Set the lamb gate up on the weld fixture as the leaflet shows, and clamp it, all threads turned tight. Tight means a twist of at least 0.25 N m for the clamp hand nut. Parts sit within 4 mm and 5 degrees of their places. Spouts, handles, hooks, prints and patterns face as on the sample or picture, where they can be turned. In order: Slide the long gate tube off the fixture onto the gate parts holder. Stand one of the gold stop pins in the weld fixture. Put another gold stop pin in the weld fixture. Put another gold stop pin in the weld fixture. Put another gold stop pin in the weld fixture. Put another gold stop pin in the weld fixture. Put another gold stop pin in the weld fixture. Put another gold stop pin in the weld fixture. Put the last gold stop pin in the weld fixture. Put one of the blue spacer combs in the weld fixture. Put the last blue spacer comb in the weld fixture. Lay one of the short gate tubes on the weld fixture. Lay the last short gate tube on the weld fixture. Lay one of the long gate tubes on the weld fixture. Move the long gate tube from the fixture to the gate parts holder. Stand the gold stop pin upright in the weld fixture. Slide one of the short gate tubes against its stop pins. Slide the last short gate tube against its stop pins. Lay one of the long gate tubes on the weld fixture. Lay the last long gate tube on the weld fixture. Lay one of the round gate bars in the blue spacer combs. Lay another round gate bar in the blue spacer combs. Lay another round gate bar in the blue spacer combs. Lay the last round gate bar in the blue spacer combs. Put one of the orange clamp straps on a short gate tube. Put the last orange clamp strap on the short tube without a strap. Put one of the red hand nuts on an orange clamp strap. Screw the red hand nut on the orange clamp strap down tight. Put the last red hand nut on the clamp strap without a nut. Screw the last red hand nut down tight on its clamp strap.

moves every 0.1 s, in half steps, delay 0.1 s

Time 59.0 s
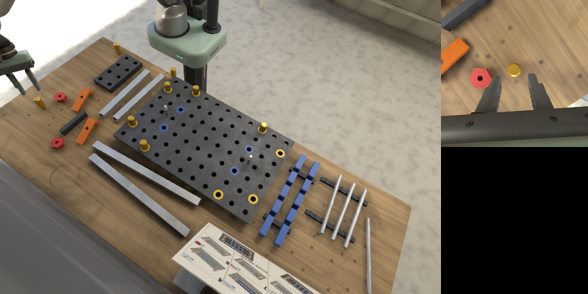C560 R344678403516594469411500454038e385588487

R508542485
R508538485
R507534489
R506530491
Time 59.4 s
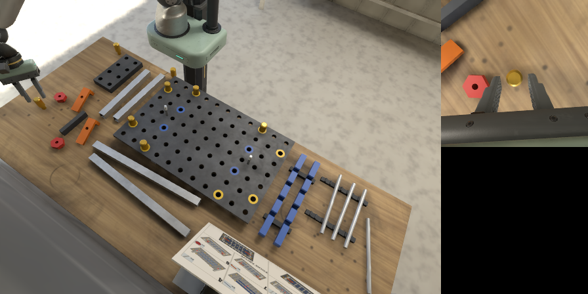C560 R346687400515594470411500454038e383592484

R503516495
hold
hold
R500500502500500500462
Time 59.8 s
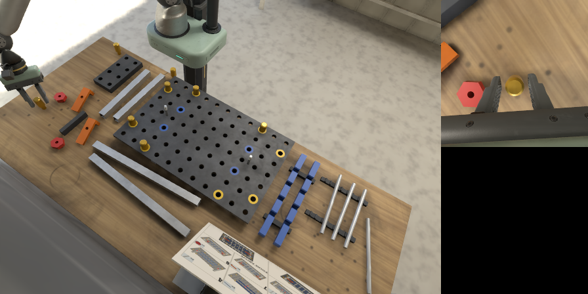C560 R346690399515594470411500454038e383593483

hold
hold
hold
R500496500
R500470500
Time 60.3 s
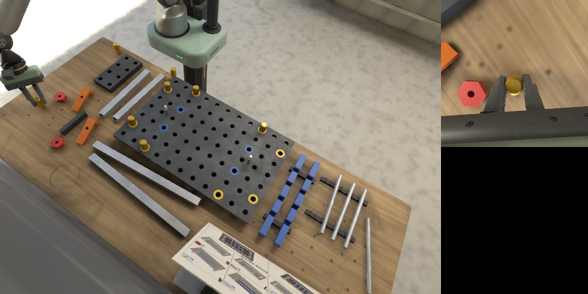C560 R346690399515594470411500454023e383593483

R500438498
R504412499
R515406497
R543422491e532458514
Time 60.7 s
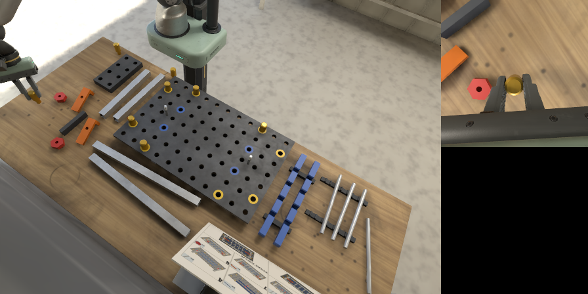C560 R347675399515594470411500454023e388585486

R573448484
R593474480
R603490479
R608500478
